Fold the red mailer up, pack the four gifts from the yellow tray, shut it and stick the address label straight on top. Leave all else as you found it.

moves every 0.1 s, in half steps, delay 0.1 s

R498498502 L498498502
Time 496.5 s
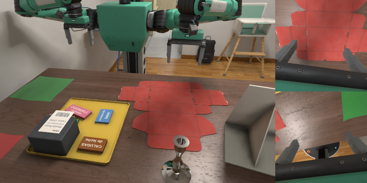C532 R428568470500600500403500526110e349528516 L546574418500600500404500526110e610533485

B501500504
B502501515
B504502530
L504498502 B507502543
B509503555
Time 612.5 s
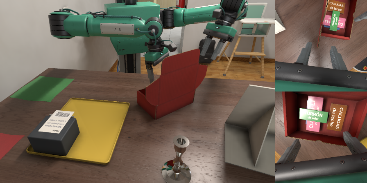C532 R521594427519598499441511420102e418539443 L572572427465591479447500585044e635540520

R408474448495446471500e396546519
R415474438494444473500e416546521
R428472429494444473500e446542515
R445472421495446471500e484538503
R467472415493446471500e519532490
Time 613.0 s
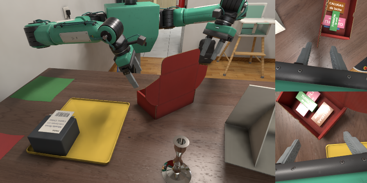C532 R497586411543590510493514401102e392550448 L572572427465591479447500585044e635540520

R490472409493444471500e560522477
R514474415492448473500
R535480427494456479500
R546480438494464481500
R536484461495476488500
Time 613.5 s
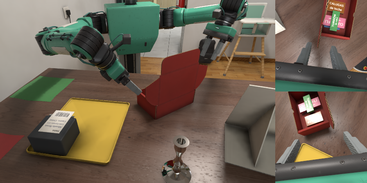C532 R496580388555578530543505410102e408555443 L572572427466591479447500585044e635540520

R515492487496490496500
hold
hold
hold
hold
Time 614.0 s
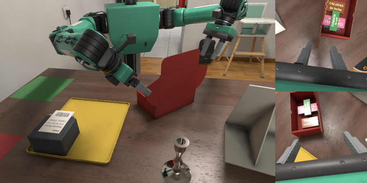C532 R501578382556575535553500415102e421554441 L572572427465591479447500585044e635540520

hold
R502500504
hold
hold
R515522511500500500460 L491526493
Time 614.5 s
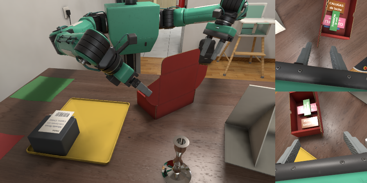C532 R501578382556575535553500415102e421554441 L572572427465591479447500585044e635540520

R528542521500500500460 L483552484e492516481
R530544519500500500460 L482556482
R525534516500500500473e506514501 L483542488
R522530518 L483538492
R520526518 L484536495
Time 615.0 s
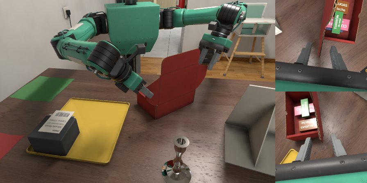C532 R508587386555576535553500415044e421559441 L569583423465591479447500585044e634544517

R513518511 L490520497
L496506500
hold
hold
hold
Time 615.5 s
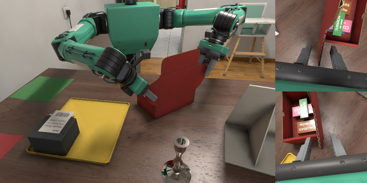C532 R511591388556576535553500415044e421561441 L567588422466591479447500585044e633546515

hold
R498498502
R496498502
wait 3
R498498504500500500460 L500498502500500500460
R498498504500500500460 L498498502500500500460
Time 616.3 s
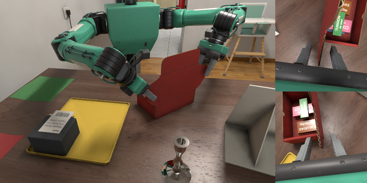C532 R510591388556576535553500415044e421561441 L567588422466591479447500585044e633546515

R498498502500500500460 L498498502500500500460
R500498502500500500478 L498498502500500500481
hold
hold
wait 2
R497498506500508500500 L498498504498492500500
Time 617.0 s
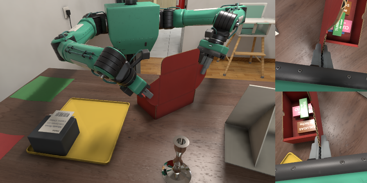C532 R510591388556576535553500415002e421561441 L567588422465591479447500585003e633546515

R497498512500524500500 L495498506500476500500
R497498516500536500500 L493498507500466500500
R496498518500538500500 L491498507500462500500e501484506
R496498518500536500500 L491498507500462500500e500482504
R497498516500536500500 L491498507500462500500e498484502
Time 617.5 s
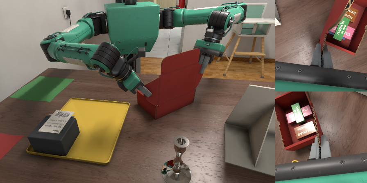C532 R509591390563576518528500404002e408563443 L566588423472591470427500568003e634544517

R499500516500538500500 L491500505500462500500
R501498516500538500500e463488511 L491500505500462500500
R503498514500536500500e471480509 L490500505500462502500
R503498514500536500500 L490500503500462502500
R503500516502536500500 L492500503502462500500
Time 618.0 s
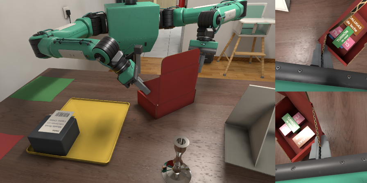C532 R509591394566575495493499400002e395560446 L564588425485591462407500538003e633539518

R501498516502538500500 L492500503500462500500
R503498514500538500500 L492500503500462500500
R505498512500536502500 L492500501502462500500
R505498510502536502500 L492500501502462502500
R507498513500536500500 L492500501500464500500e478484478
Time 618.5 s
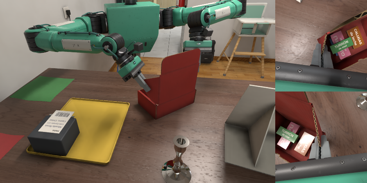C532 R510591398560575472457500409002e391554448 L562588425499591459400500502003e630536514

R505500512500538500500e516476495 L492500501500464500500e478484478
R505498512500538500500 L494500501500462500500e476486476
R507500513500536500500 L494502501500462500500
R507500513498538498500 L494502501496462500500
R507502511496538498500 L494502501494462497500
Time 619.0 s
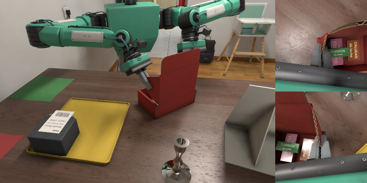C532 R512591401547574452429500430002e394549447 L559588425514591460405500468003e624531508

R507502511496538496500 L494502501494462497500
R505504512495536493500 L494504503492464497500
R503506512491530493500 L491506507488468495500e476488480
R499510512485520489500 L493508513481478490500
R493514513475510484500 L492512519473490486500
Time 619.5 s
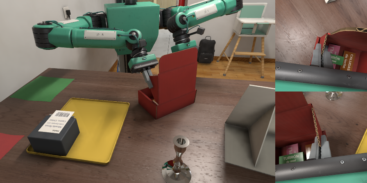C532 R514592404534567434411501455002e402550445 L556589425530586459420499440003e617528502

R489518515472504481500e478540504 L492516523469496483500
R489518513469500483500e480544504 L492516523470498481500
R489520511469500483500 L492518521470500479500
R487522509469498483500 L492520519472502479500
R487522509467498483500e481560510 L494520520470504479500e470510473
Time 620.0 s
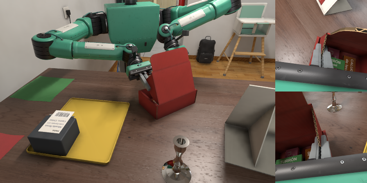C532 R512597407543538418411505455002e397561446 L554593430544564437420495440003e613527498

R489522509469498483500e485558511 L494520520472504479500e468510471
R491518507477498488500e489548509 L496514518477502484500e474512476
R494510503491500493500e495524506 L499506512
hold
L502498504
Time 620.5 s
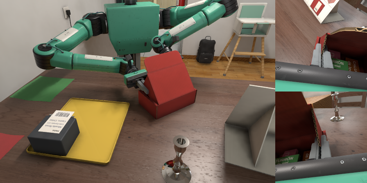C532 R510601409549515414413504451003e393574448 L552597433549544425418495443003e606529492

R496502500500502500500
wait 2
L502498502500500500540
L502498502500500500540
L500498502500500500534
hold
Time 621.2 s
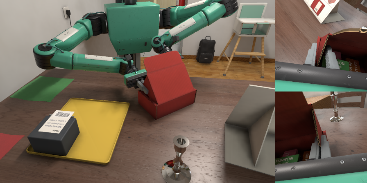C532 R510601409548515414413504452002e393574448 L552597433549544425418495443032e606529492

hold
L500498502
L490488521502502498500
L469468555502504496500
L464458569507512495500e489466507
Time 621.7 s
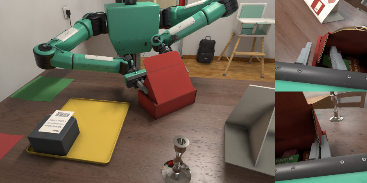C532 R510601409548515414413504452002e393574448 L551595437549544425417496444044e606529492

L477460556517522493500
L494460544527532494500
L503460536535542493500
L507460535539548493500
L509458533541548494500
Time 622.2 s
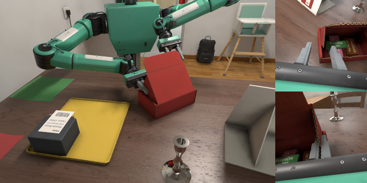C532 R510601409548515414413504452002e393574448 L547584450530559425405512471044e613518504

L508458525541546492500e556478591
L503458508541548492500e540486572
L499456490541548494500e524494544
L497454470541548494500
L496452457541550494500
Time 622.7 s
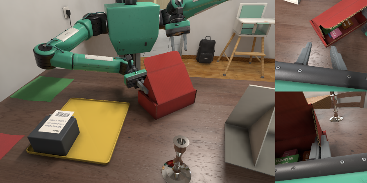C532 R510601409548515414412504452002e393574448 L548572452505584445405520522044e627513525

L496454453541550492500
L491462447539548491500
L479476440539546491500
L468496433537544493500
L454520428529536495500
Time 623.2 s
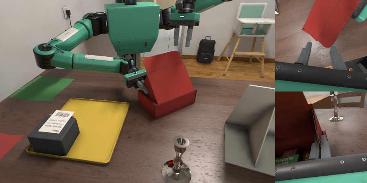C532 R510601409548515414412504452002e393574448 L545563437494598482427507568044e619513513

L447534423525532494500e404522403
L447538421523530494500e394526406
L459528440516524495500
L480514474
L498500498500502498500
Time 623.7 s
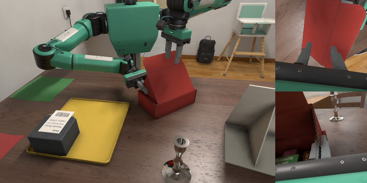C532 R510601409549515414413504452002e393574448 L532572418496600506448492585044e595520489

R502500502
hold
L497508508500502500540
L494522522504506502500
L491534529508506505500
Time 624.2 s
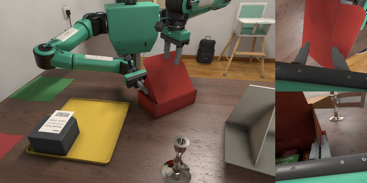C532 R510601409548515414413504452002e393574448 L532573420496600507449492586062e594520489

L490540527509502507500
L492544519510500505500
L497550512510500505500e501526490
L502552502510500505500e499530488
L509552493510500505500
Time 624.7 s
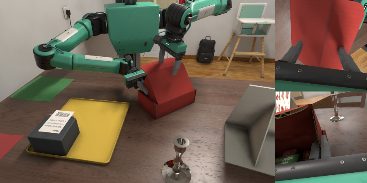C532 R510602409549515414413504451002e393574448 L530584424490598516451481585085e597527487

L513550485510502505500
L516544479508500503500
L514532481506500503500
L507518491
hold
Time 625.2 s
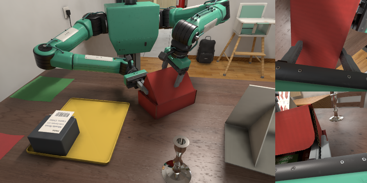C532 R510602409548515414412504452002e393574448 L533594420485596525453471583085e595536483

hold
hold
R500498502500500498528
hold
hold
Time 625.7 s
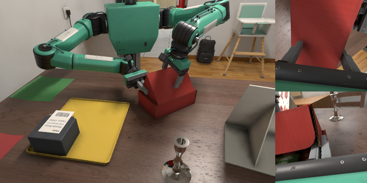C532 R510601409548515414412504452014e393574448 L532595420486596525453471583085e595536483

hold
R492496519500500502500
R476490548
R458482561500498504500e465490515 L502500500
R449476552503498508500e450474518
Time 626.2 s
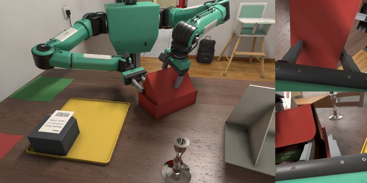C532 R506600416548516414413504452030e391574449 L533595420486596525453471583085e595536483

R442476523509500513500e448458521 L502506500496500498500
R437480490512504521500e446448523 L502518502490500495500
R434486470511508533500e454442520 L502526504483500490500
R433500468506510547500e475442512 L499530506477500486500
R431508468501512554500e489448507 L499532508473500486500
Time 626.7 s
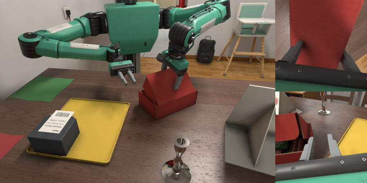C532 R489596416540532414412488454030e377563455 L532598421491598515451482586085e597535484

R430508470501514556500e500452502 L499530508473500486500
R428508469501514556500e504456500 L499526512473500484500e501480508
R426506469501514558500e506460501 L497524514473500484500e499474508
R426506469501514558500e512466497 L497516514481500490500
R428504471501514558500e514470495 L497506510492500497500
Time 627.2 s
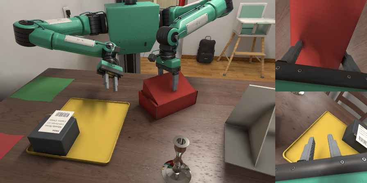C532 R469598407508546411426443464030e375550457 L531604422506599489451513586086e598529487

R426502471501514558500e514472495
R426502471501514558500e517476493
R428502471499514558500e523480490
R428500471499514558500e523480490
R428498471501514558500e525482490
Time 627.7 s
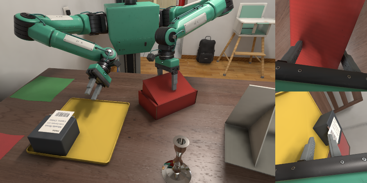C532 R448600398472540413463412471030e378542456 L531604423507599486451515586086e599528488

R430498472501514558500e525486488
R446498479500510546500e521492490
R477498492
R496498500498502504500
R502498502
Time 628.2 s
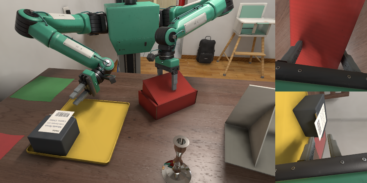C532 R435600393452526416495404472030e382539454 L531604423507599487451515586086e599528488

R502498502500500500500
R497506492496500502504 L499502508500500500524
R486520473490500501500e499538494 L497502514
R481526464488500501500e492546495 L492502517502498500500
R481518468e492536499 L490500519
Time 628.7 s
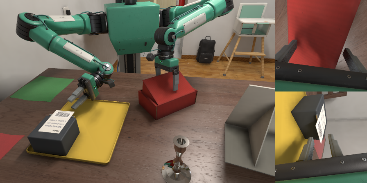C532 R433603389451522415496403477034e382542454 L530605425507599487451515586110e599528488

R484506472e484532505 L492502519502500500500
R484502474e486528505 L494510518504500502500
R488502481 L495520514506500503500
L495528512506500503500
R500498498 L497530510506500505500
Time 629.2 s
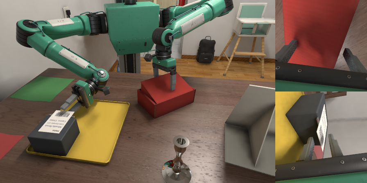C532 R429605382451520415496402479034e378549455 L528607428507599488450514586110e599528488

L499528508
L499520506
L499518506
hold
hold
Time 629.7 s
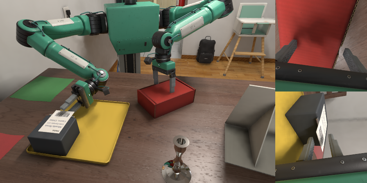C532 R429605381451520415496402479034e378549455 L528610428506599487450514586110e599530487

hold
hold
hold
R504498500
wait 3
R502498500500500502466 L499506506
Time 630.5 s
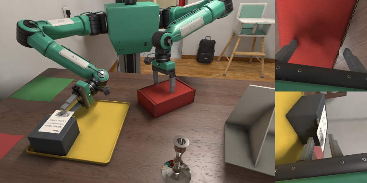C532 R429605381451520415496402479034e379549454 L528610428507599487450515585110e599530487

L499490506
R502498502 L500452504e499482506
R501494506 L504412504504500502500e503462516
R505486516 L521404508e516462526
R512466527 L545416510e531470535
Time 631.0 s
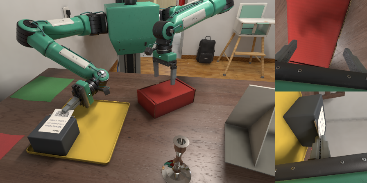C532 R429604381451519415497402480000e379549454 L529597429505599490450511586110e599525489

R517436534504500498500 L569426516e546476544
R521420534506500499500 L586434522e556484551
R535420535508496499500 L593442520e557490553
R555432535508492499500 L595446517e553492555
R581460539508484501500 L595444519e549494555
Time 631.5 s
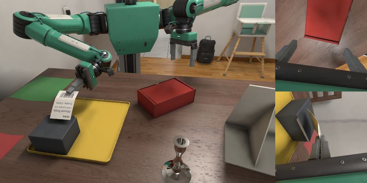C532 R436587390454524415496403475000e377541457 L550578433505599490450511586110e612518503

R603490541508478503500 L593444518e546498552
R611502542506478503500 L591444518e540496552
R609504542506478501500 L585450518e534498547
R609504542506476501500 L553468511
R609504544506476501500e573496474 L516488505
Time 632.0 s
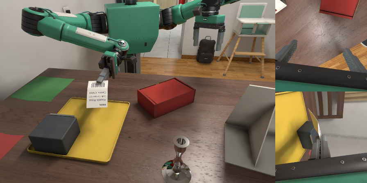C532 R465584401471529409504405468000e391536451 L575564437505599490450511586110e625517519

R609506542508476501500e576496477 L498498502
R609504542508476501500e576498481
R611504544506476501500e578500483
R609504544506476501500e577502487
R608504546508474501500e577502491
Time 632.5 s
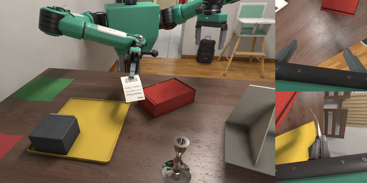C532 R495586413492535407512408464000e412535445 L575564438505599491450511586110e626517520

R608504546506476501500e577504493
R609504544506476501500e579506497
R603504543506476501500e572504500
R560502527504486500500
R517500510
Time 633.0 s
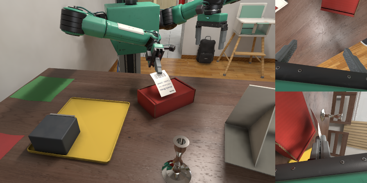C532 R524588424511541409522410462000e434536444 L575564438505599491450511586110e626517520

hold
hold
R498498502
L500498502
R496498502
